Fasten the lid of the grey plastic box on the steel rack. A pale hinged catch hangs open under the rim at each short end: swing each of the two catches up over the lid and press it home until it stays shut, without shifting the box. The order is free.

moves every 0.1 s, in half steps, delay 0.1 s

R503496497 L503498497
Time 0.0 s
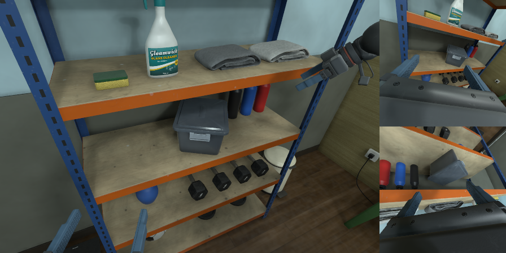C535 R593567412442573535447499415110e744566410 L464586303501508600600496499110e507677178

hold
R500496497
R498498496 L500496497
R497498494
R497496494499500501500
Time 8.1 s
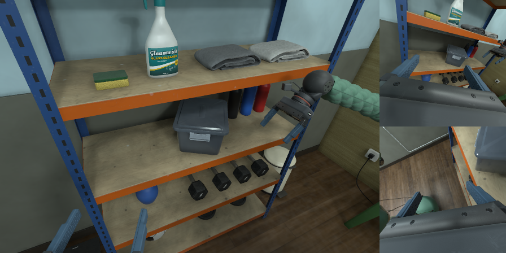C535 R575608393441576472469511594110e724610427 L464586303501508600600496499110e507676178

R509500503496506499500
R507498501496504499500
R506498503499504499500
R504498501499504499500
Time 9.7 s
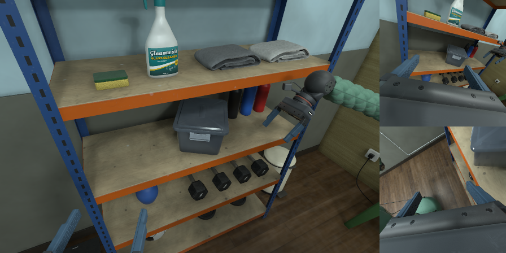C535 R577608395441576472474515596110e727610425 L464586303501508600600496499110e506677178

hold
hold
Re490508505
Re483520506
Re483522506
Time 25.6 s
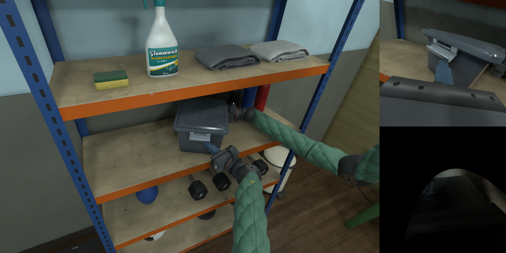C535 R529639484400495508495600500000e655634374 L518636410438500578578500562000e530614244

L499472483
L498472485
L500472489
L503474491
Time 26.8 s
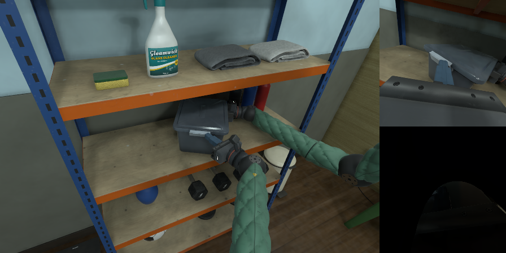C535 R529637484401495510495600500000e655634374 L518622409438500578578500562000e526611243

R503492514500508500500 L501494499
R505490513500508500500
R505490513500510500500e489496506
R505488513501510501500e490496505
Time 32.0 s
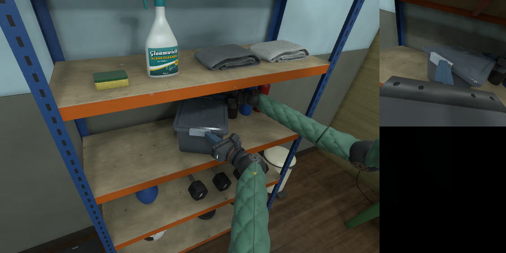C535 R530621490402507518507600498000e669626385 L518621409438499579579499562000e525610242

R518494495500502500540 L509484467500500500540
R538492492500506500540 L515474437500500500540
R559490484501506499540 L524472421500500500540
R570490481501504501540 L533474424500500500540
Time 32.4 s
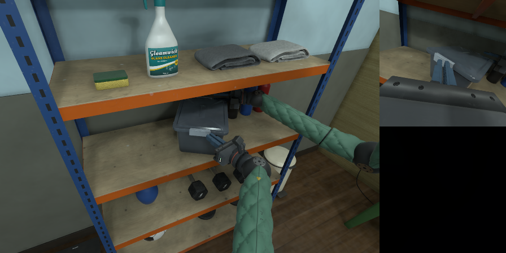C535 R535621489402507521507600498029e673627384 L520618401438500579579499562016e523611236

R580492482501504501540e552502477 L536480429500500500540
R580492482500504500540 L536486438501500501540
R580490476500508500531 L536490444501500501540
R574492462500510500500 L536492449500500500524
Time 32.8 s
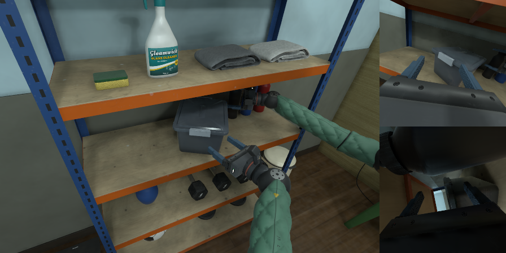C535 R552619485403507524507600498108e687627377 L528615386439500579579499561096e522614224

R567488448500514500500 L532492454e502506477
R560486436500516500500 L531492461e502504483
R548488428501514501500 L523492469e502506489
R540490428501512501500 L518494475e504506493
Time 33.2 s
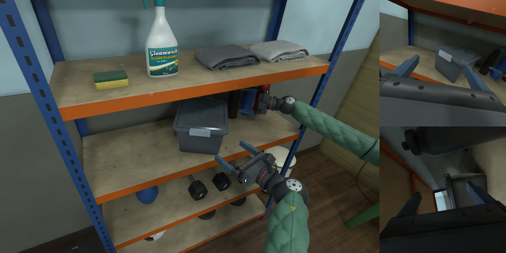C535 R568617471407507536507600498110e707627362 L535614376438500579579500562110e522616215

R528492441499510501500 L512496484e504504498
R518494457500508500500 L508498491e503500500
R508496477 L504500496
L501498496
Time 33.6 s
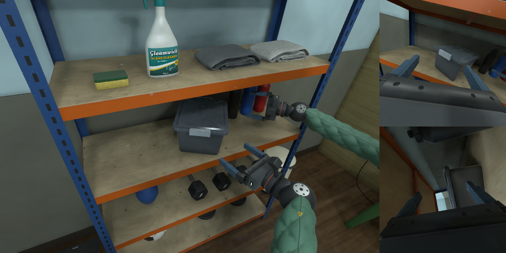C535 R572617462409507541507600497110e713627354 L537613374439500579579500561110e523617214

R500496497
hold
hold
hold
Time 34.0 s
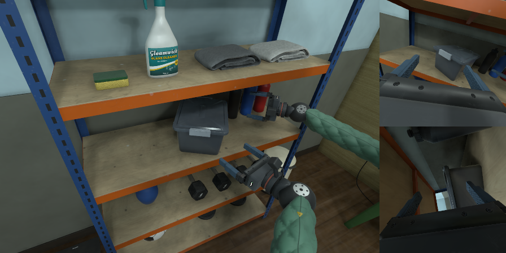C535 R572617462409507541507600497110e713627353 L537614374439500579579500561110e523617214

hold
hold
L501498499
hold
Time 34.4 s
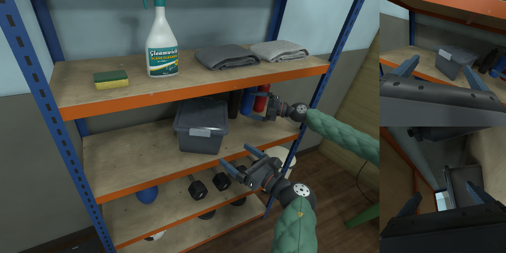C535 R572617461409507541507600497110e713627353 L537614374438500579579500562110e523617214

hold
hold
hold
hold
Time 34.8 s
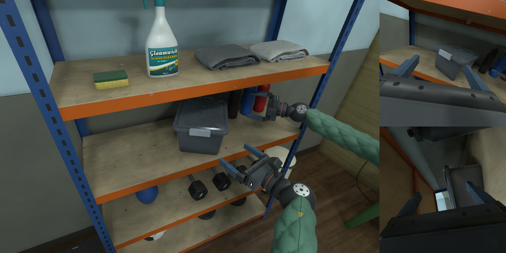C535 R572617461409507541507600497110e713627353 L537614374438500579579500562110e523617214

done
